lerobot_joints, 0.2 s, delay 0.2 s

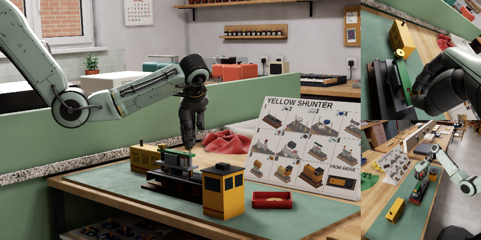R joints 46 26 84 41 -102 -73, 552 -301 177, 4 2 -100, 79 61 5, 8, tips 20 44 148, 30 68 149, 8 73 150, -13 52 68. Torso joints 787. Camera -829 -1331 532, 78 60 -17, 60 -80 -4
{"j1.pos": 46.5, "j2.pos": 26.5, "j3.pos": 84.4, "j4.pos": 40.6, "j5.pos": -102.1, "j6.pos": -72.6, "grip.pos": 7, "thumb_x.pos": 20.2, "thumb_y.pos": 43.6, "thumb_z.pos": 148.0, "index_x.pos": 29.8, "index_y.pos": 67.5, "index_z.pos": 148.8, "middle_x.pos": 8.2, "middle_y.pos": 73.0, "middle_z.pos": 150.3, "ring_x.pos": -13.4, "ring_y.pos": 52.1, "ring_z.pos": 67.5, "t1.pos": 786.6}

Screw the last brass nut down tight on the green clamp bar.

{"j1.pos": 46.5, "j2.pos": 26.5, "j3.pos": 84.4, "j4.pos": 40.6, "j5.pos": -102.1, "j6.pos": -72.5, "grip.pos": 0, "thumb_x.pos": 20.2, "thumb_y.pos": 45.6, "thumb_z.pos": 147.0, "index_x.pos": 29.9, "index_y.pos": 68.5, "index_z.pos": 148.8, "middle_x.pos": 8.0, "middle_y.pos": 68.9, "middle_z.pos": 149.0, "ring_x.pos": -13.3, "ring_y.pos": 50.9, "ring_z.pos": 69.7, "t1.pos": 786.6}
